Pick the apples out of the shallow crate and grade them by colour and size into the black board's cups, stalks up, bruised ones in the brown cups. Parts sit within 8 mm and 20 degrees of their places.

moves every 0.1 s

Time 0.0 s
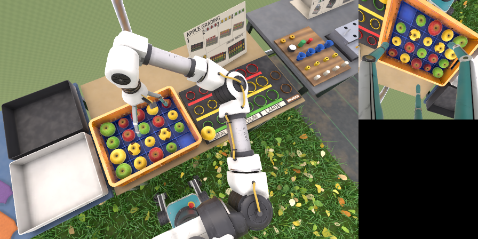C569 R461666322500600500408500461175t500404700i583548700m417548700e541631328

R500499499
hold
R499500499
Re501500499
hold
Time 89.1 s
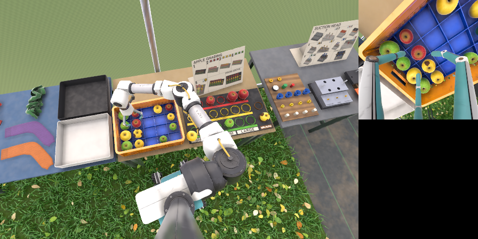C569 R418779359500600500558500419083t500452699i541524700m459524699e503681352

R500524499t500504499i495496499m505497500
R501538499t500514498i483490497m517490498
R501543499t500502500i497499500m503499500
R500542498t500497501i504502501m496502501
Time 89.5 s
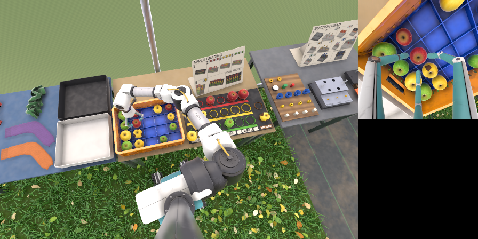C569 R418790360500600499558499419058t500463698i530517698m470517698e501687348

R500536498
R500526499
R500518499
R500509499
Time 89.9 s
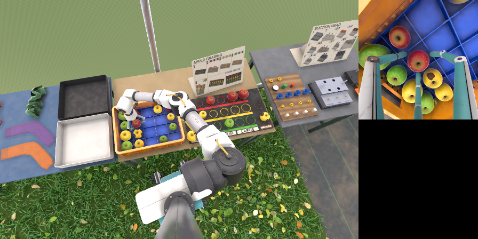C569 R418801360500600499558499419076t500456699i538522699m462522700e499693345

hold
R499500499
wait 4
R500499499
R500500499
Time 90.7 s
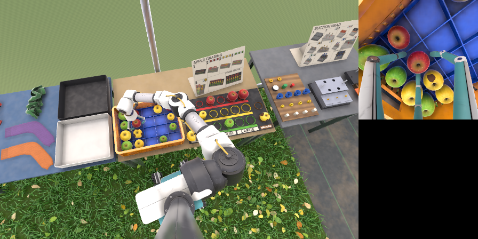C569 R418803360500600500558500419076t500456699i538522699m462522700e498694344

hold
hold
R500499499
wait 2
Rt500506500i495497500m505497500
Rt500511500i490495500m510495500
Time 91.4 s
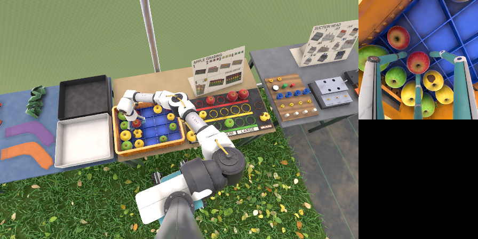C569 R418803360500600500558500419070t500459700i536521700m464521700e498694344

Rt500512500i489494500m511494500
Rt500507499i491495498m509495498
Rt500516496i479488494m521488494
Rt500526492i467481488m533481488
R500495499t500527492i465480488m535480487
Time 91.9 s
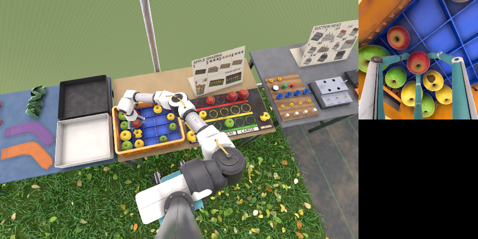C569 R418803360500600500558500419057t500466699i531518699m469518699e498694344

R500488499
R500478499
R500469498m535479488
R501462499
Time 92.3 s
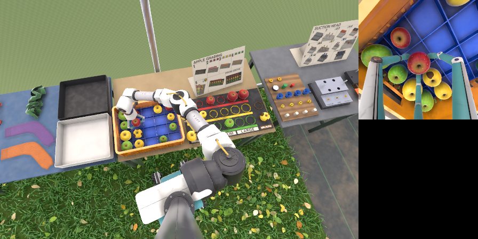C569 R418797360500600500558500419056t500467698i530518699m470518699e500691346

R502457500
R505461501
R507468501
R507480500
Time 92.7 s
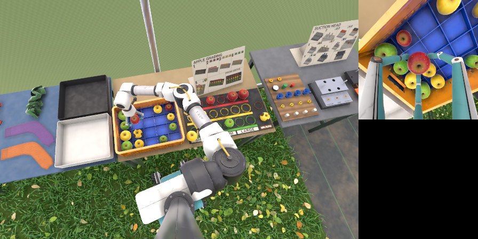C569 R420784360500600500558500419056t500467698i530518699m470518699e505683351

R504489499
hold
hold
hold
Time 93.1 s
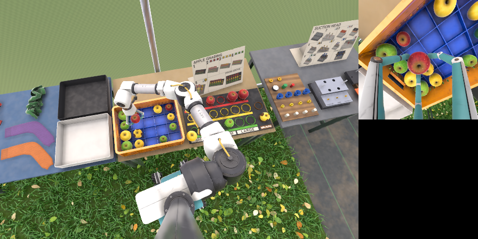C569 R421781360500600500558500419056t500467698i530518699m470518699e506682352

R507490501
R518482505500501500500
R534476510500502500500
R547478514500503500500e547484517
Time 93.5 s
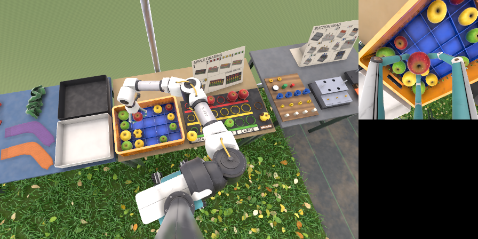C569 R429776363500600500557500418056t500467698i530518699m470518699e513679355

R556482517500504500500e554484516
R560488518500505499500
R562494518500506499500
R562496519500507499500
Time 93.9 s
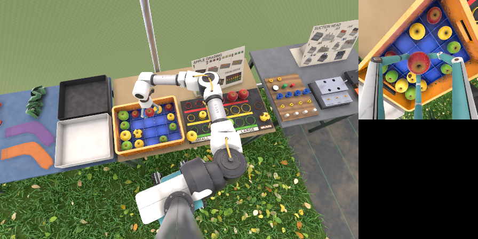C569 R449772370500600500552501415056t500467698i530518699m470518699e532674360

R562497519500507500500
R562497519499507500500
R562498519499507499500
R563498518500507499500t500524494i465480487m535480487
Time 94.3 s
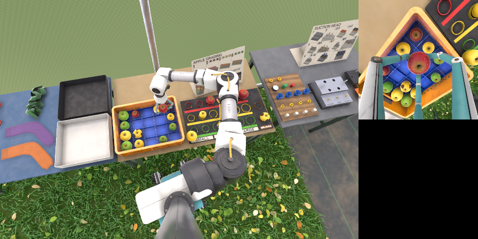C569 R471772377500600500544500410056t500467698i530518699m470518699e552672360

R562498518500507499500
R562497518500507500500
R562497519500507500500e548491486
R562497519500507499500
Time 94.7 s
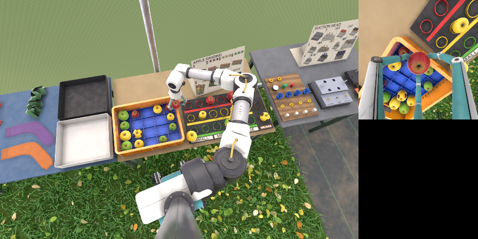C569 R493772384500600500536500407056t500467698i530518699m470518699e570670355

R562497519500507499500
R562497519500507499500
R563498519500507500500
R563497519500507500500
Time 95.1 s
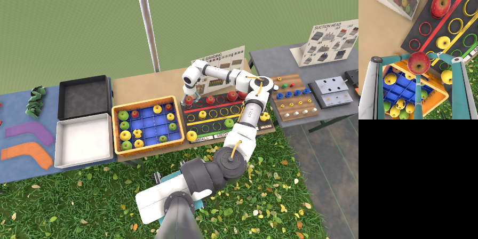C569 R515771391500600500528500404056t500467698i530518699m470518699e585667349

R562497519500507500500
R562497519500507499500
R562497518500507499500
R562497518501507500500e524494482
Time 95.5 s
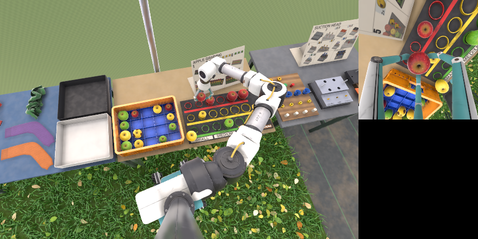C569 R537771399500600500520499402056t500467698i530518699m470518699e596666341

R563497519501507500500
R563498519501506500500
R562502518500505499500
R560507518500504499500
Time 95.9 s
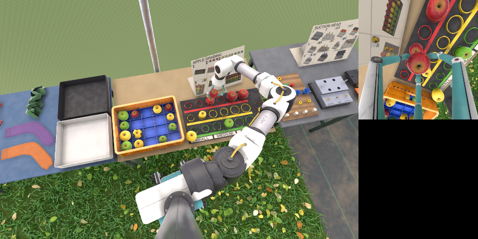C569 R559772406500600500513500401056t500467698i530518699m470518699e603664336

R556517517
R551528515501502500500
R537539511
R523545506
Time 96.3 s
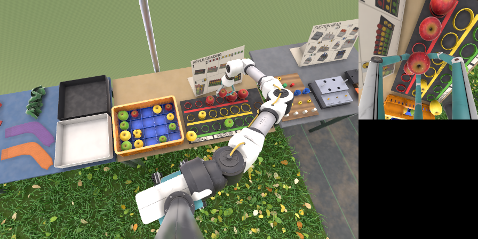C569 R576783411500600499510500401056t500467698i530518699m470518699e602668335

R510544502
R504541499
R500534498
R499528498i464481487m536480487
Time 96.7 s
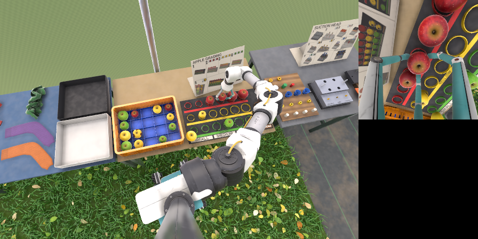C569 R578797412500600500510500401056t500467698i530518699m470518699e597676337

R499520499
R499514498
hold
R499502498
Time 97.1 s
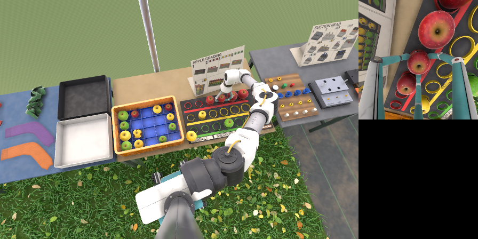C569 R578803412500600500510500401056t500467698i530518699m470518699e595680338

R499499498
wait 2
Rt500512497i481490495m519490495
Rt500501500i500500501m500500501
Rt500499500i501500500m499500500
Rt500499500i501501500m499501500
Rt500498500i501501500m499501500
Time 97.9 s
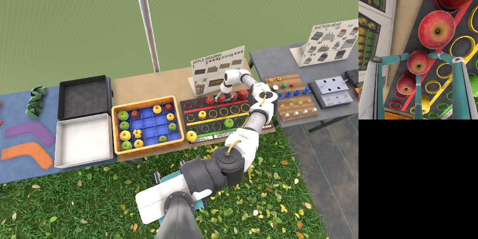C569 R578803412500600500510500401061t500465698i532520699m467519700e595680338

Rt500498500i501501500m498501500
Rt500494501i505502500m496502500
Rt500494501i504502500
Ri503501500
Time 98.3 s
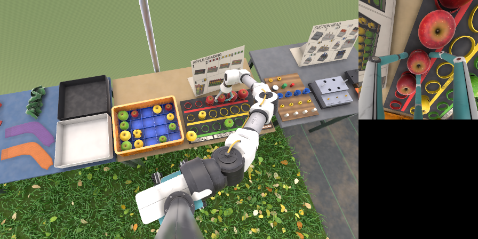C569 R578803412500600500510500401070t500459699i536521699m464521700e595680338

Rm499500500
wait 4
R499497498
hold
hold
hold
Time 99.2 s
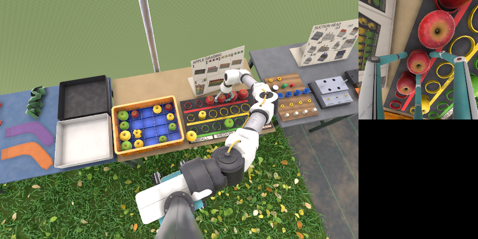C569 R578803412500600500510500401072t500458699i537521699m464521700e595680338

R499486498
R498472498e507485500
R494456497
R486447496500499500500
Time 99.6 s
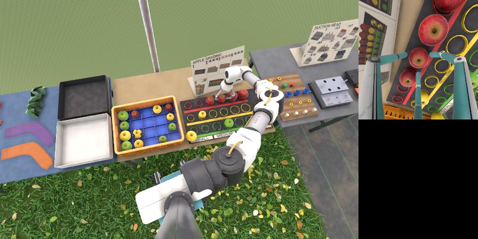C569 R576793411500600501510501401072t500458699i537521699m464521700e598675337

R470450492500497500500
R455459489500495500500
R443473487500493500500
R437483486500490500500
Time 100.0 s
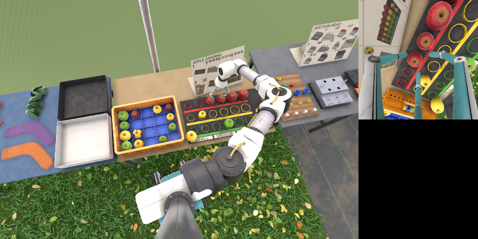C569 R561780408500600501517501401072t500458699i537521699m464521700e601668336

R435491485500488500500
R434495485501486500500
R435497485501485501500e478503517
R434497485501484501500e476501518
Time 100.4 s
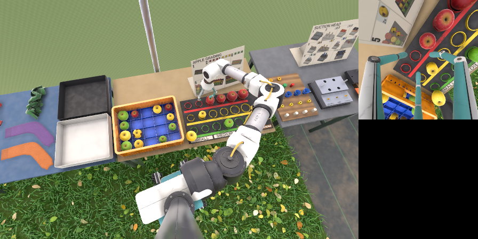C569 R538779404499600502534502406072t500458699i537521699m464521700e595668341

R434497485501484501500e473502519
R434498484501484501500e471506518
R435498485501484501500
R435498485501484501500
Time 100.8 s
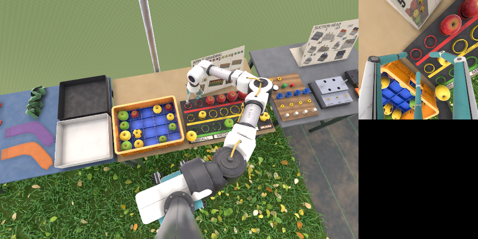C569 R515778399498600503551504414072t500458699i537521699m464521700e585669348

R435498485501484501500
R434498485502484501500
R435498485502484501500
R435498485501484501500
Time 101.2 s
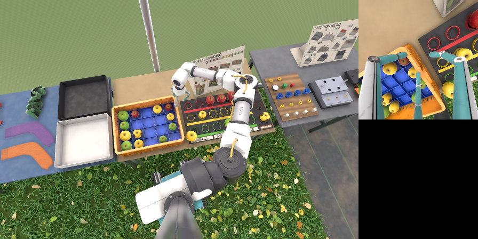C569 R492778394496600504567506426072t500458699i537521699m464521700e571672354

R435498485501484501500e456505513
R435498485501484501500e453504512
R435497485501484501500
R435497485501484501500
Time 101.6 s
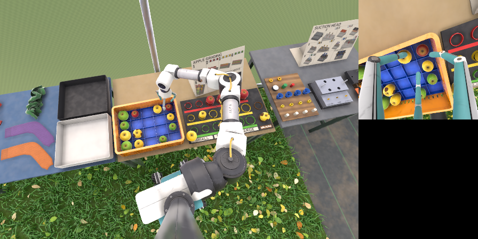C569 R469778389494600504580507441072t500458699i537521699m464521700e555673359

R435497485501484502500
R435498485501484502500
R435498485501485502500
R435498485501487502500
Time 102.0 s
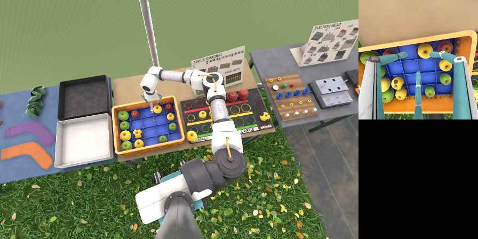C569 R447777384492600503590509457072t500458699i537521699m464521700e536676360

R434498485501489501500
R436499485501492501500
R440499486501494501500
R449500488
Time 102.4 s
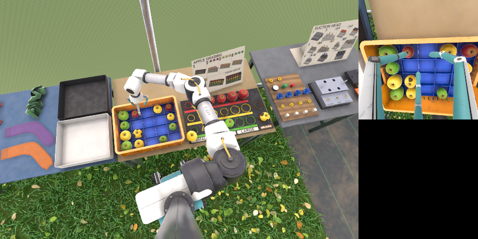C569 R425777380491600503594510467072t500458699i537521699m464521700e516678357

R461500491
R474502494
R486501496
hold
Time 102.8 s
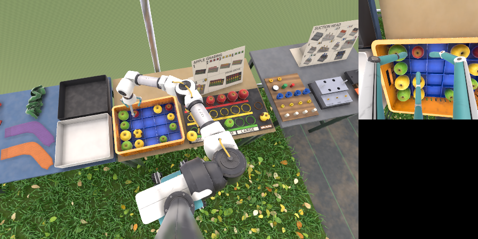C569 R416778378490600503594510467072t500458699i537521699m464521700e506680353

hold
R500499499
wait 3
R500499499
R500500499
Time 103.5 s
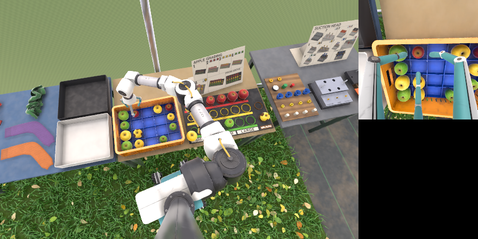C569 R416778378490599503594510467072t500458699i537521699m464521700e506680353

hold
hold
hold
R499511499t500503500i498498500m502498500
R497525499i496498500m504498500
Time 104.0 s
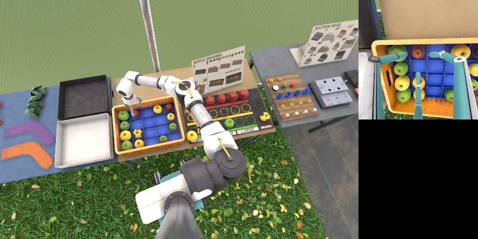C569 R416779378490599503594510467071t500458699i536521699m464521700e506680353

R496539499t500512498i485491497m515491497
R495545500t500502500i497499500m502499500
R495544500t500510499i489493498m512493498
R496538500t500496501i506503501m494504501
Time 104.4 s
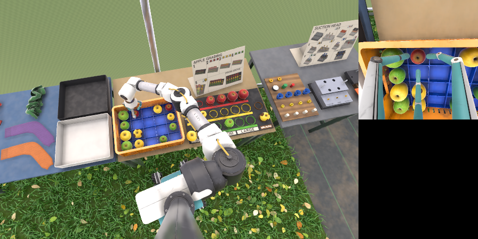C569 R415794379490600503594510467053t500466699i528516698m472516699e499689347

R497528500i505502501
R499519499
R499509499
R500503499
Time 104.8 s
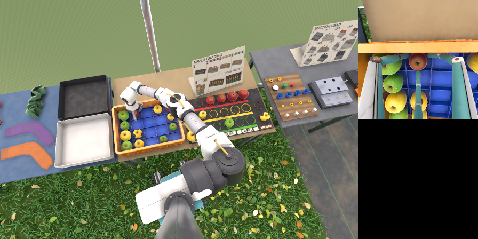C569 R414803379490599503594510467062t500463699i532518699m468519699e496693343

hold
hold
Rt500505500i495498500m504497500
Rt500511500i491495500m509495500
Rt500504499i494497499m505497499
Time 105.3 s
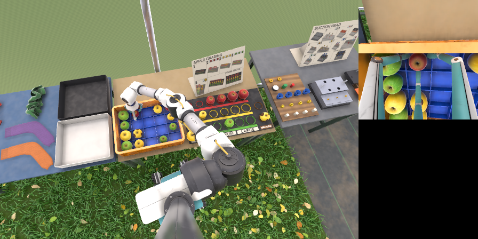C569 R414803379490599503594510467053t500468699i528516700m471517699e496694342

Rt500512497i484491496m515491496
Rt500521494i472484490m527484491
Rt500527492i466480487m534480488
R500494498
R499485499
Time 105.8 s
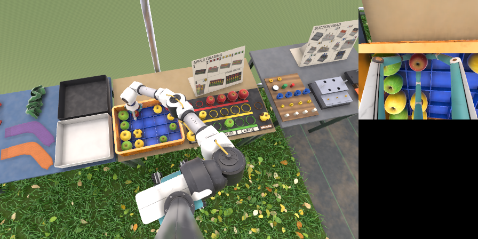C569 R414803379490599503594510467048t500471698i526515699m474516699e496693343

R501472499
R505460500
R516456501
R530457505
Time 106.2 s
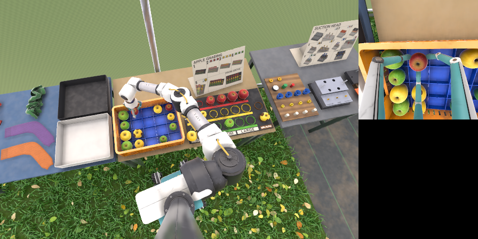C569 R416791379490599504594511467048t500471698i526515699m474516699e503687349

R537466506
R535476506
R524486503
R512493501
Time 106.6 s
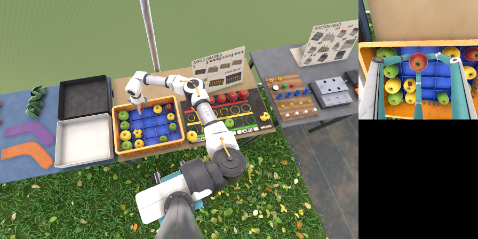C569 R427782382490599504594511467048t500471698i526515699m474516699e516681356

hold
hold
hold
R511496500
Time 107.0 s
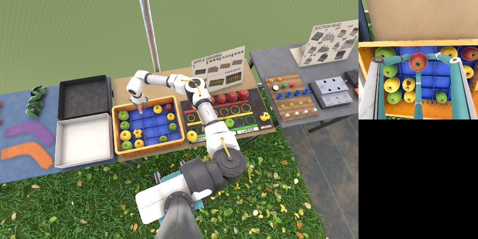C569 R428781382490599503594511467048t500471698i526515699m474516699e517680356

R525492503
R543489508m532479487
R556488510
R563488512e559487507
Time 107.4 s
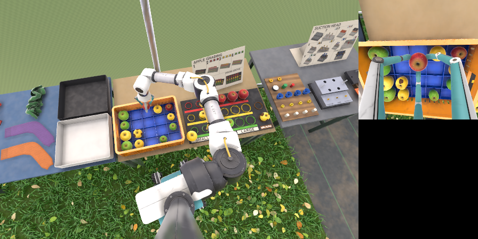C569 R441779384490599504594511467048t500471698i526515699m474516698e530678359

R565488512
R565488511
R565489511
R565488511
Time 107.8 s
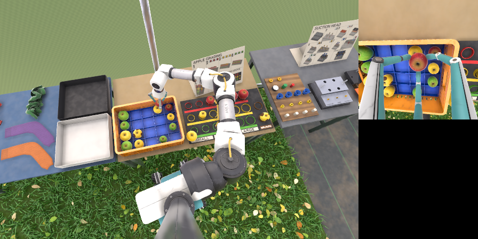C569 R464775389490599504594511467048t500471698i526515699m474516698e551674359

R565488511
R564488511
R565488511
R565488512
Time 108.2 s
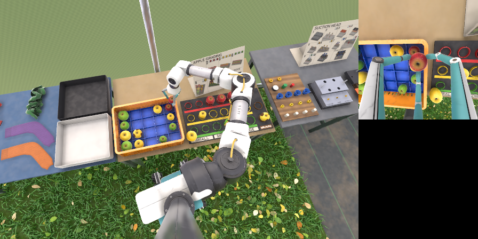C569 R487771393490599503594511467048t500471698i526515699m474516698e571670355

R565489512e547488481
R565489511
R565491511
R565496511
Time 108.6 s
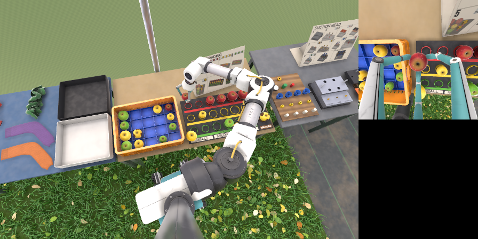C569 R510768398490599503594511467048t500471698i526515699m474516698e587666348

R563505511
R557520510
R548535508
R532547505
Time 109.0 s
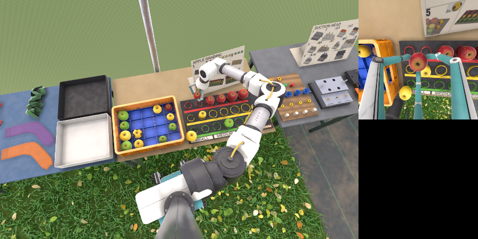C569 R530774402490599503594511467048t500471698i526515699m474516698e596667341

R517551502
R506549500
R502544499e486519505
R500537498
